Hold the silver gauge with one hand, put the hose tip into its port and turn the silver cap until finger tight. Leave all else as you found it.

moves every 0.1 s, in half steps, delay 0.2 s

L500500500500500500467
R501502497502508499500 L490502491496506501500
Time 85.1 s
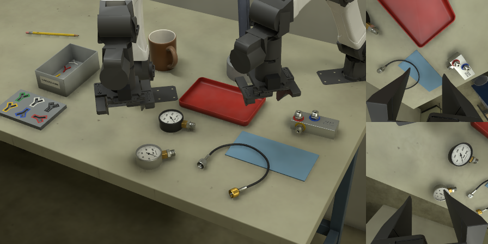C538 R457714528500600502599499515075 L538716539502600502599498515075

R506504494508518497500 L474506480491514505500
R514510486513536495500 L451512458481526513500
R522514479519554493500 L426520442473540518500
R527518475524568489500 L408524427466550523500
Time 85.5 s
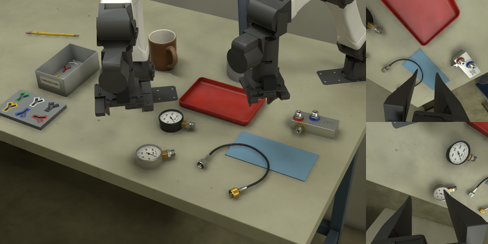C538 R458715527502600507600497503075 L533717535497600495600503506042

R532518471526574489500 L397526420464554524500
R533520469526576491500 L398524418462554524500
R535522466528578490500 L399522419462552524500
R533522469528576490500 L417518434469544520500
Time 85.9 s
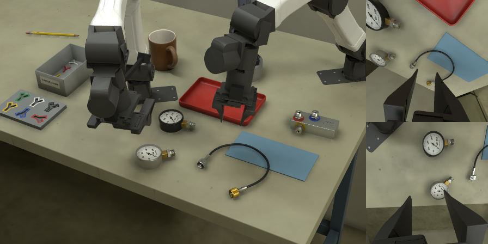C538 R464719522516597520589495454075 L514721519475594476593516468042

R530522472526574491500 L439512454479532514500
R525518474521560493500 L468508475490518508500
R519514481515542495500 L484504491495508504500
R510510488509524497500
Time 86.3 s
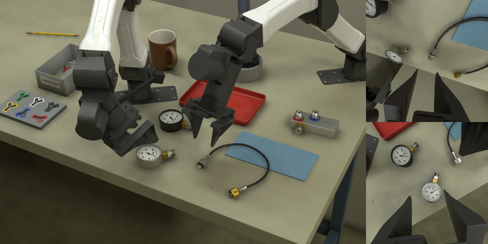C538 R470723516533591524556501417075 L502724509460586469582518446042

R505506496
hold
hold
R499526503 L507532495
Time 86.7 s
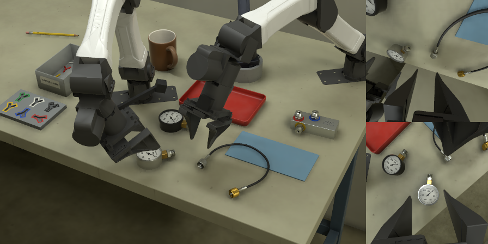C538 R472724515536590524547504412075 L501723509459585468581519444042

R501550502501500497500 L512558492500498500500
R501564502503500497500 L511578496501498497500
R500564500 L505572496502498499500
R501550502 L501548496
R501534504 L501528496
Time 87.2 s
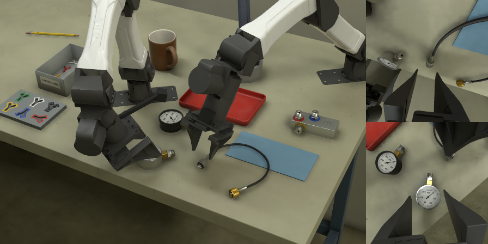C538 R472733515537589525548504412075 L503736508460586469582518445042

R499518503 L503516497
hold
hold
R501502502500500500497 L504516499502500499497
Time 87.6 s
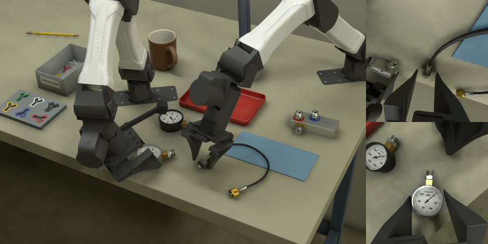C538 R472739515537590524548504412075 L502739508459586468582519445042

hold
L502514499502500499497
R500502500500502500497
L502514499499500498497
